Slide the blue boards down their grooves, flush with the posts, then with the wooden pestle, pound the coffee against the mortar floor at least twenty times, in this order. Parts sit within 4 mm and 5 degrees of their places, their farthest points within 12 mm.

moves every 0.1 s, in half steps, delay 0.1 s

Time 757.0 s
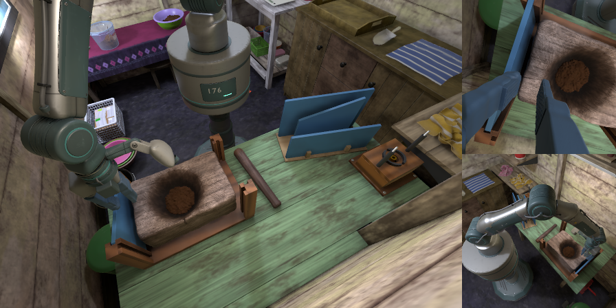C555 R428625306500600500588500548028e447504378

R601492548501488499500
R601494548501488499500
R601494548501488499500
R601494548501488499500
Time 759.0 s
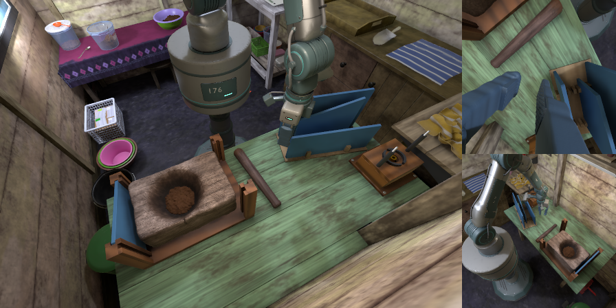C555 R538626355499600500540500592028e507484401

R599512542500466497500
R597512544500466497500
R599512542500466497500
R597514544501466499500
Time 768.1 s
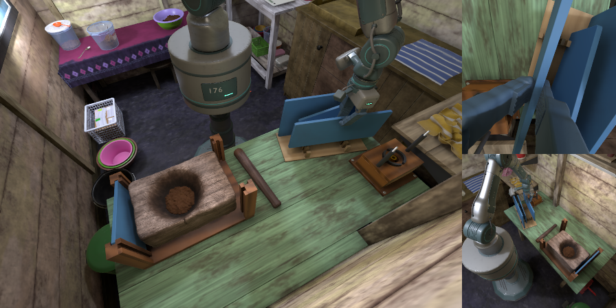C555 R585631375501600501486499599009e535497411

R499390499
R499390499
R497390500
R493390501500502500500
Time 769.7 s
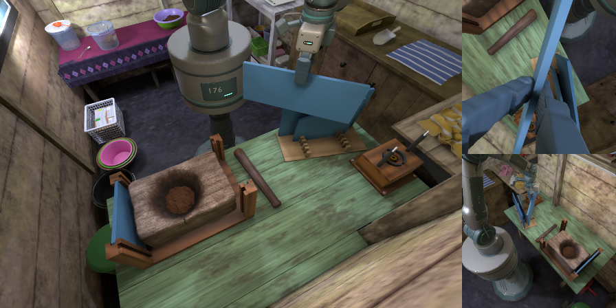C555 R539590372502600502542498591009e494466430

R428510490500536503500
R435508489501538501500
R441508486500538500500
R441506486499536501500
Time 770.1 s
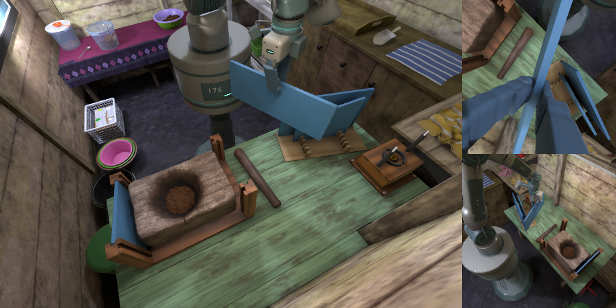C555 R524593370502600502566498575009e488465430

R442506488499536501500
R442506488501536501500
R444506486501536501500
R443506485500536500500
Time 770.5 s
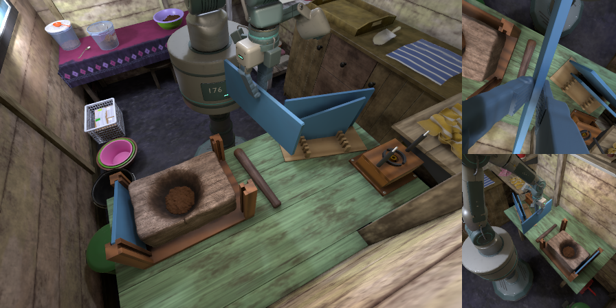C555 R512595366502600502584498554009e484465428

R442506488499536501500
R442506488499536501500
R442508488500536503500
R444508486501536501500
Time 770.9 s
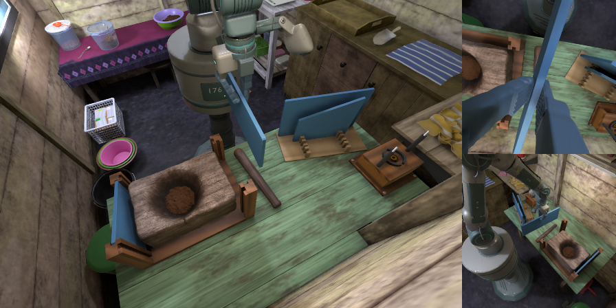C555 R499597363502600501596498528009e481465426

R444506486500536500500
R444506486499536501500
R444506489500536503500
R444506489501536501500
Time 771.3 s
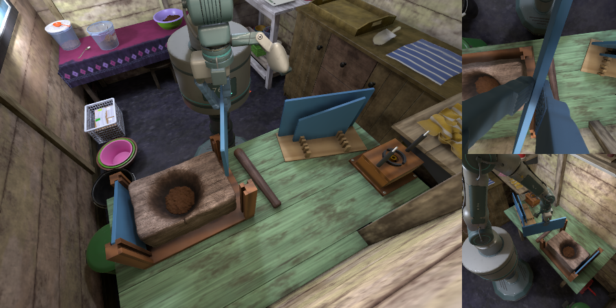C555 R487599359502600501600498501009e477466423

R444506486500536500500
R444506486499536501500
R445506488499536501500
R445506488500536503500
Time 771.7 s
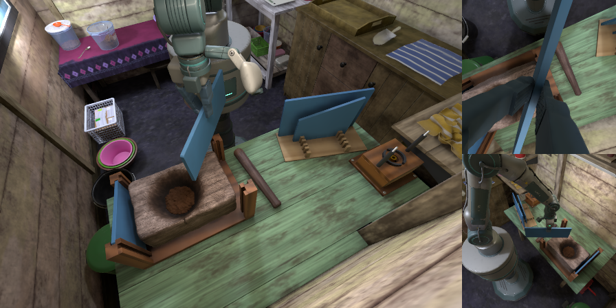C555 R475601356503600501596498473009e472467420

R444508486501536501500
R444508486500536500500
R445506488499538501500
R445506488500536503500
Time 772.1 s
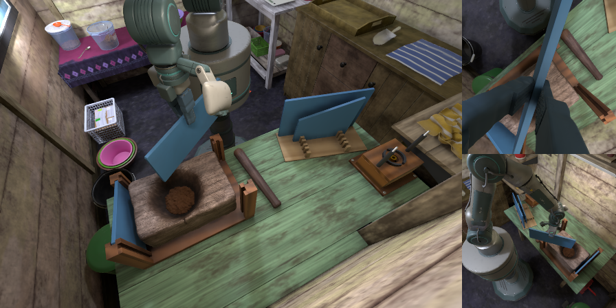C555 R462604352503600501584498447009e467469416

R445506488501536501500
R445506488501536501500
R445506488499536501500
R447506486499536501500
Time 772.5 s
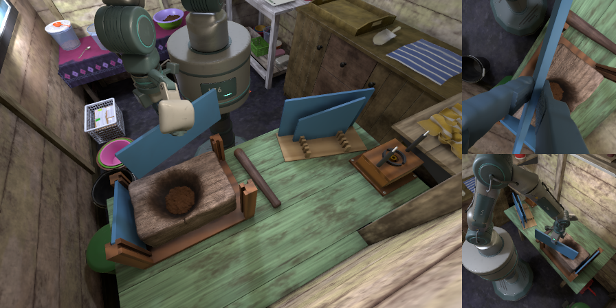C555 R448606349503600501564499423009e460471411

R448506488500536503500
R456508491500528503500
R468512494500522500500
R483516496500512500500
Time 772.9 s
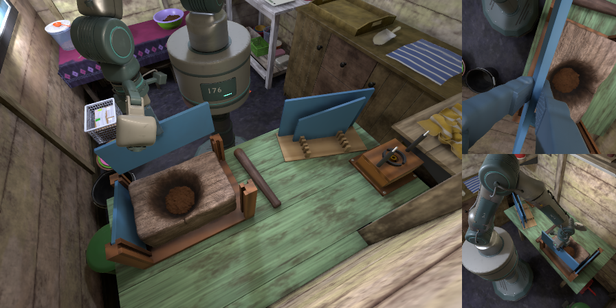C555 R439608346503600500546499411009e456474408

R494518500
R503512503
hold
hold
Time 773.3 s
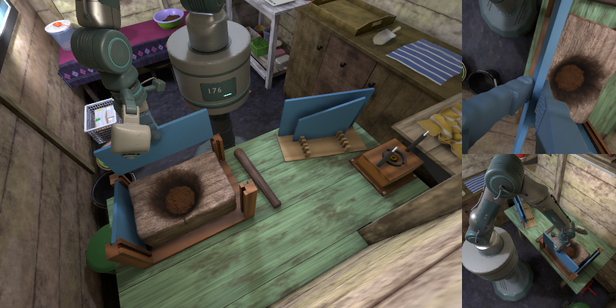C555 R438612346503600501543499410009e455476405

hold
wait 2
R503496503
R506496503
hold
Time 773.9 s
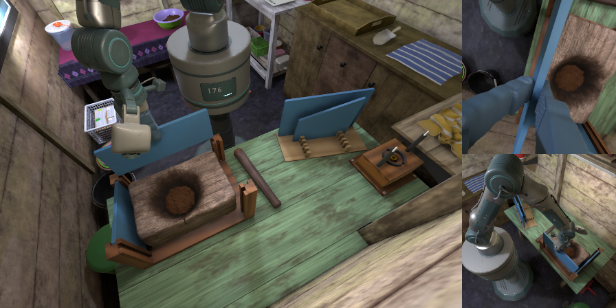C555 R438612346503600500543499410009e455476405

hold
hold
R500498503
R501502504
R501504504
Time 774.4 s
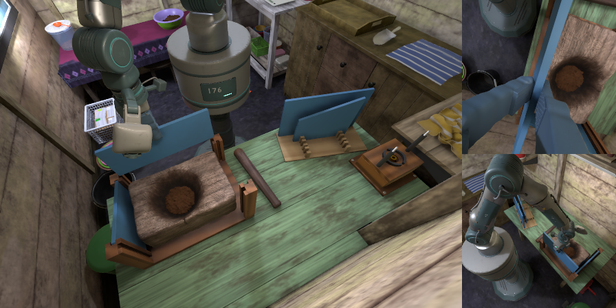C555 R438612346503600500543499410009e455476405

R503506503
R503506503
R501506501
R499504501
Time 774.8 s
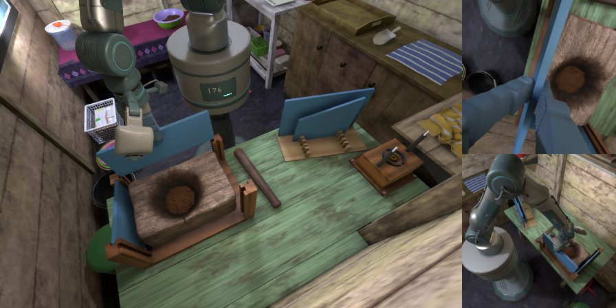C555 R438614346503600500543499410009e454477404

R497502500
R496500498
R497502500
R499504501
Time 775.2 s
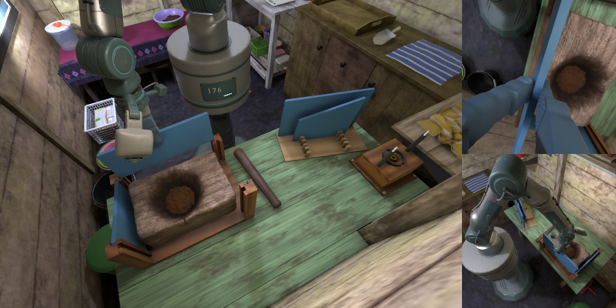C555 R438616345503600500543499410009e454478402

R503506503
R503506503
R503506503
R503502503
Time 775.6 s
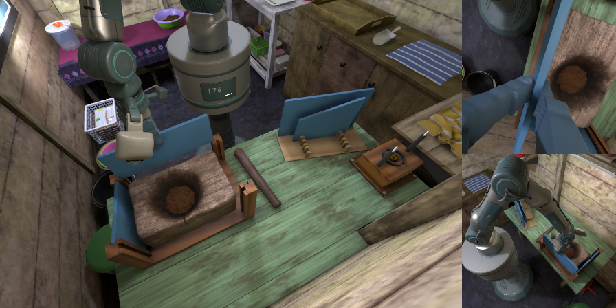C555 R437618345503600500543499410009e453479401

hold
hold
R503506503
R504520504499500501500
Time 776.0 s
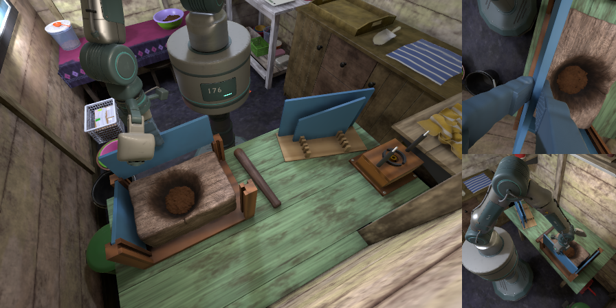C555 R437618345502600500543499410009e453479401

R504542504497500503500
R505558506
R504568504499500501500
R503572506
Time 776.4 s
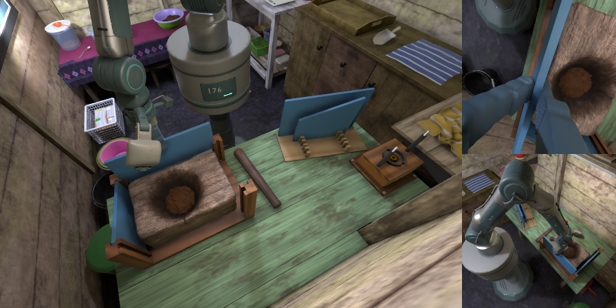C555 R438628346501600499543499410009e452483395

R503568506
R501558504500500500500
R503542503
R503526503
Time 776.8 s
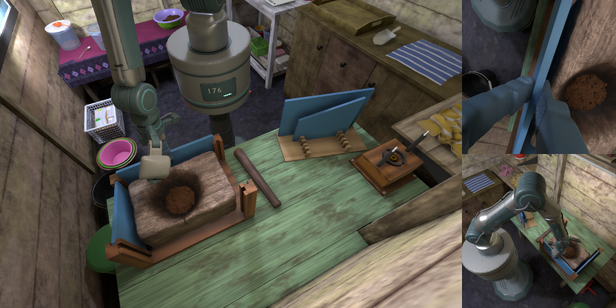C555 R438643346500600499543499410009e449493386

R503514503
R503508503
R503502503
hold
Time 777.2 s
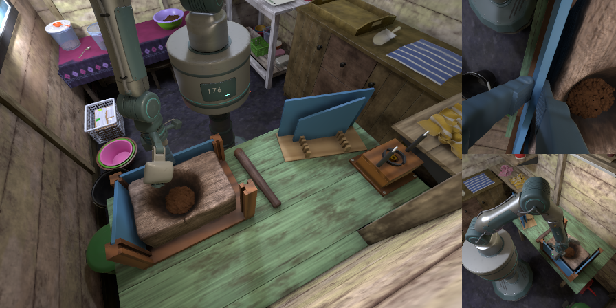C555 R438648346500600499543499410009e449496383

hold
R501496501
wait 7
R501498501500500500511
hold
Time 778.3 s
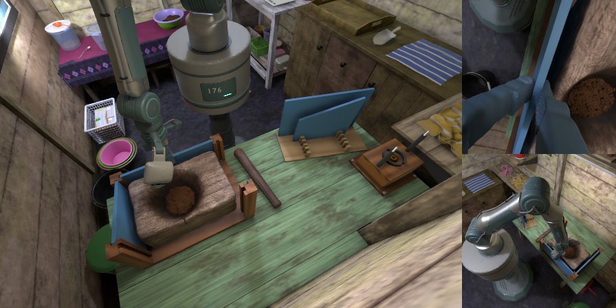C555 R438648346500600499543499410009e449496383

hold
hold
hold
hold
R504486499500500500508
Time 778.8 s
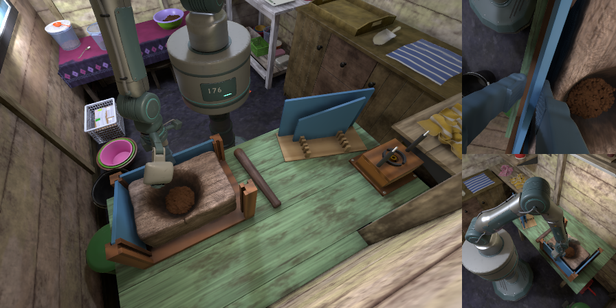C555 R438648345500600499543499410020e449496383

R506474497
R506454497
R510442502
R526450511500504500500
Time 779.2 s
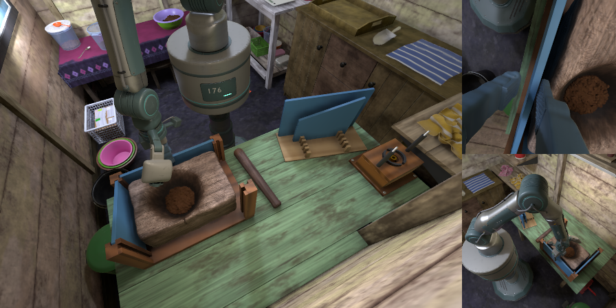C555 R439643345500600499543499410028e450493386

R547466519500508500500
R574472524500512500500
R592470532500516500500
R602470537500516500500
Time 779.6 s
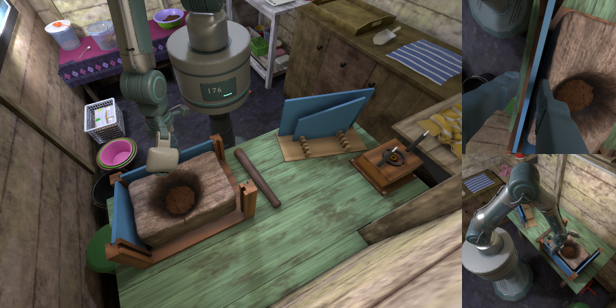C555 R448634348500600499538499407028e457485391

R602472537501516499500
R602474537501516499500
R600476538501514499500
R602478540501510499500
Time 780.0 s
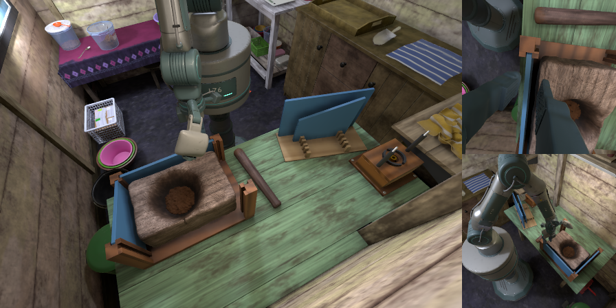C555 R470628355500600499526499403028e471479398

R603480538501508499500
R602482540500506497500
R603486541500504497500
R603488541501504499500
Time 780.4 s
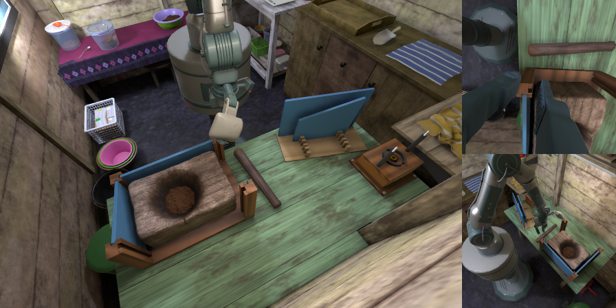C555 R493624364499600499520499402028e483475405

R603488541
R602488540
R602488540500500497500
R602490542500502497500
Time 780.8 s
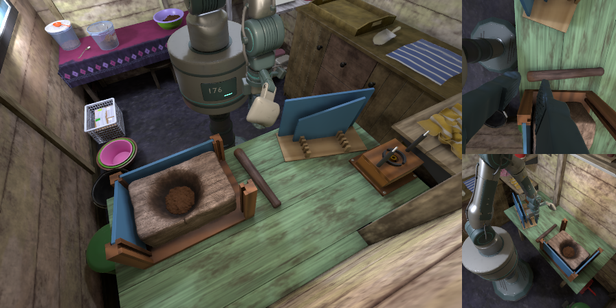C555 R515622373499600499518500402028e495474412

R602490542
R602488540
R602488540
R602490540501502499500
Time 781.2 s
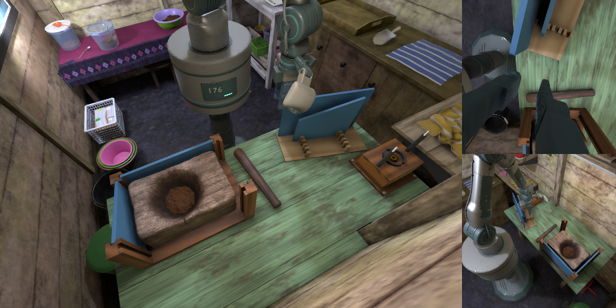C555 R537620382499600499517499401028e506474419

R602490540
R602490540
R602488540500502497500
R599490540
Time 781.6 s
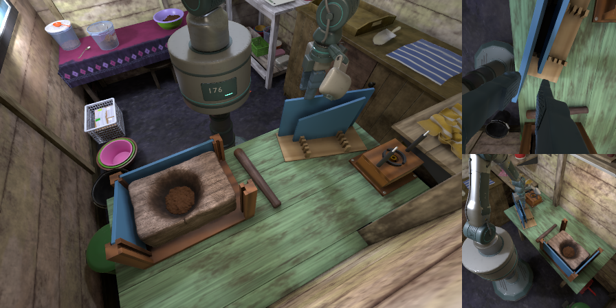C555 R560618390499600499516499401028e516476424

R590490536
R570498528
R546508517
R519518509
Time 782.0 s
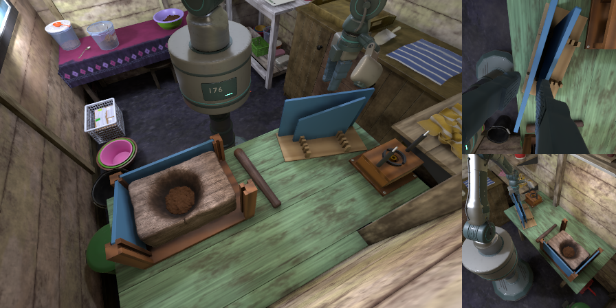C555 R579617398499600499515499401028e525480429

R504522504
R499514501
hold
hold
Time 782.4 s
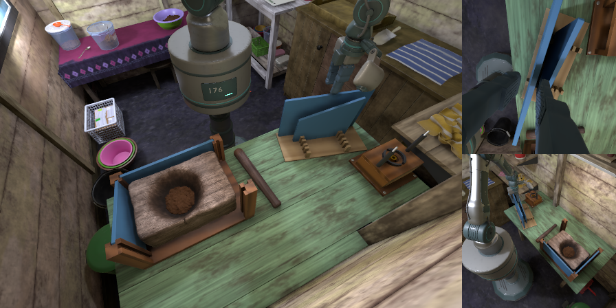C555 R582621399499600499515499401028e529483428

hold
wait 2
R493498501
hold
R496496501
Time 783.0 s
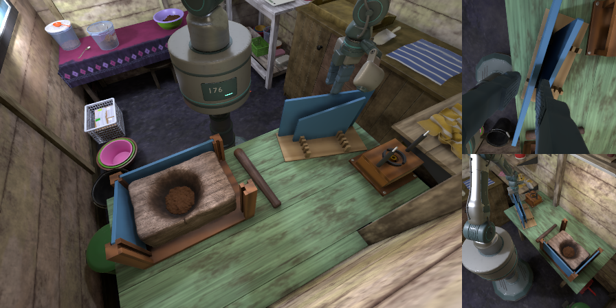C555 R582621399500600499515499401028e529483428

hold
hold
R499508501
R497518503
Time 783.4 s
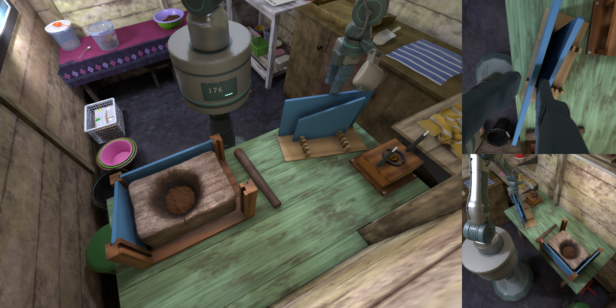C555 R581622399500600499515499401028e529483427

R497534503
R496544504
R497550506
R497548506
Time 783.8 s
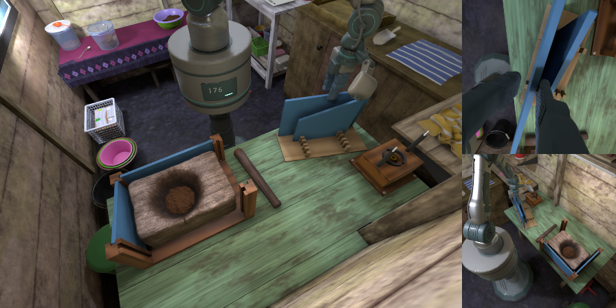C555 R581630399500600499515499401028e533487426

R497536506
R496522504
R497510503
hold
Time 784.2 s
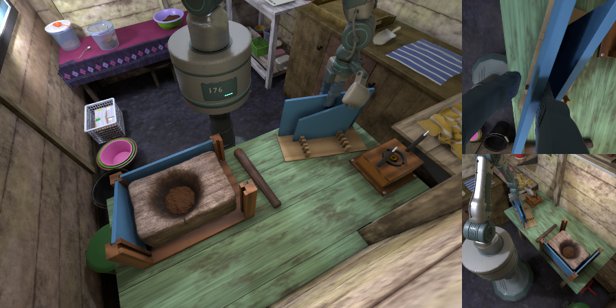C555 R581637400500600499515499401028e537492424

hold
R499496501500502500472
hold
hold
hold
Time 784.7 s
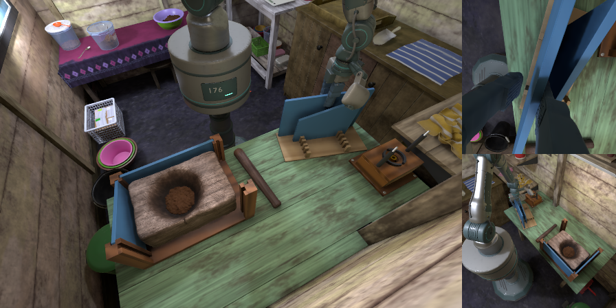C555 R581638400500600499514499401017e538492424

hold
hold
hold
hold
R496484501
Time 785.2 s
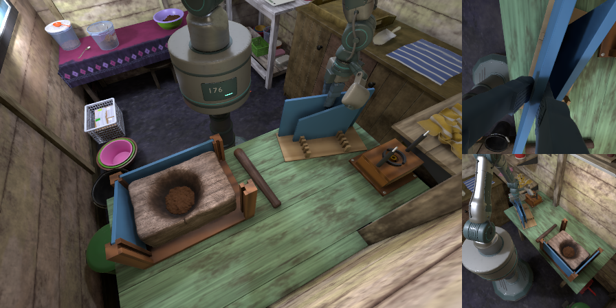C555 R581638400500600500514500401009e538492423

R496468501
R499444501
R494424500
R478418496500498500500
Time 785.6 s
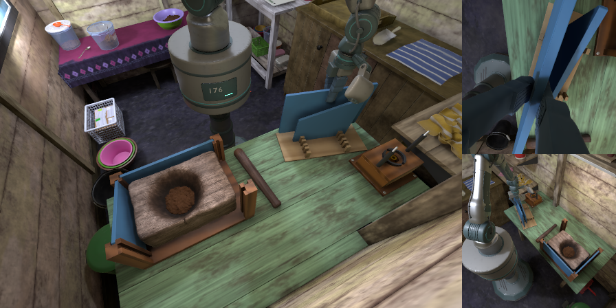C555 R581627400500600499514499401009e532486426

R459422491500496500500
R444422486500494500500
R433420483500494500500
R430418483500494500500
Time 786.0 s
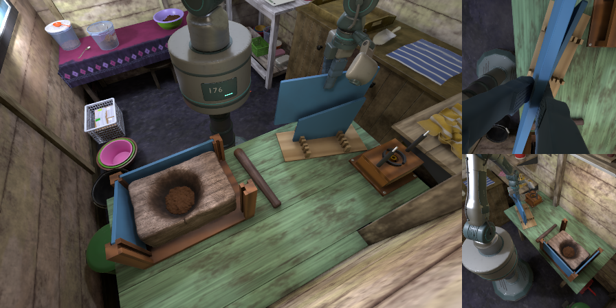C555 R572613397500600499518499402009e521477429

R429418481499494501500
R429420479499494501500
R426424473500494503500
R424430464500494503500
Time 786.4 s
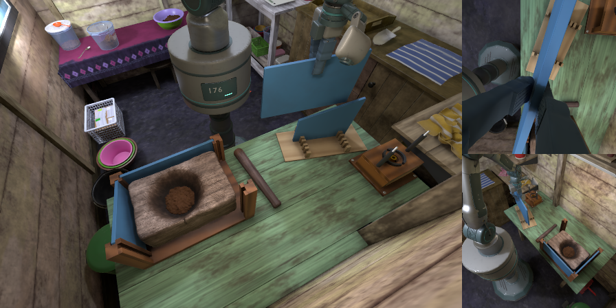C555 R556596393500600499522499403009e503467435

R423438454499494501500
R420448446499496501500
R421458437499496501500
R424470429499494501500
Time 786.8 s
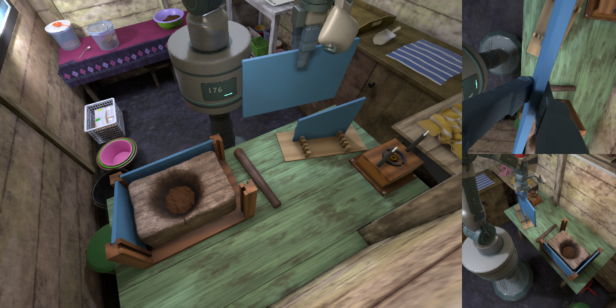C555 R540584382499600499526499403009e490463439

R425478425500494503500
R427486421500496503500
R430492418499496501500
R431496416499496501500
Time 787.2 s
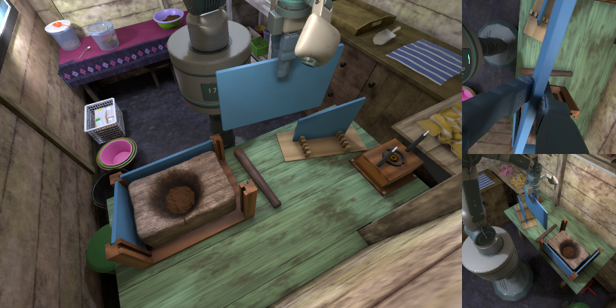C555 R524580365499600500530500405009e485463435

R431496416499496501500
R430498415499496501500
R430498415497496500500
R431496416497496500500
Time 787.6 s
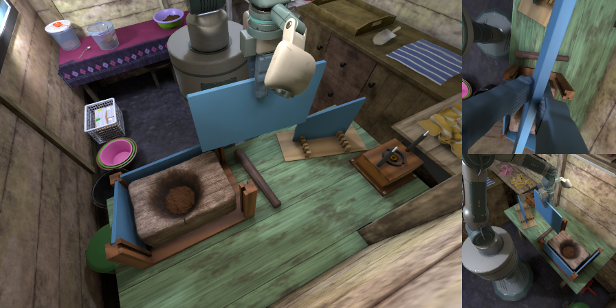C555 R508580345499600499534500406009e483466422

R431496416497496503500
R431496416497496503500
R431498416499496501500
R431498416499496501500
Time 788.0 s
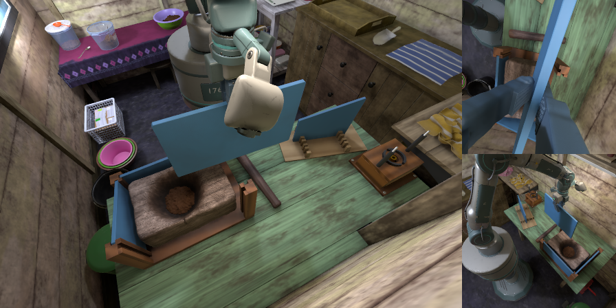C555 R495579329498600499536499407009e480470414

R431498416499496501500
R431496416499496501500
R433496418499496501500
R433496418499496501500
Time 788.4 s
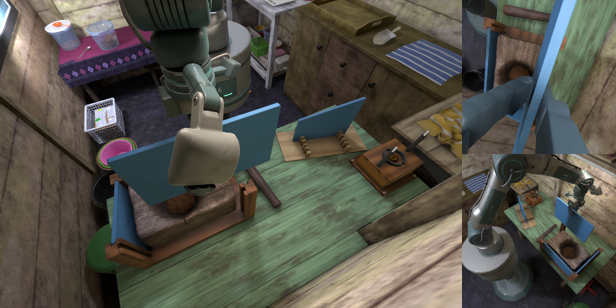C555 R478579308498600499540500408009e474480397

R435496421496496501500
R446496433496496501500
R460496450499496501500
R477504472
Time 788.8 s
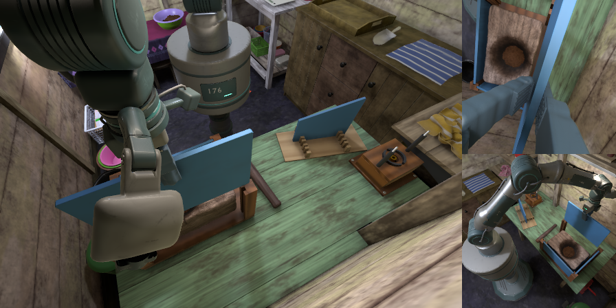C555 R467579294498600498543499409009e470488388

R493510490
R501506501
hold
hold
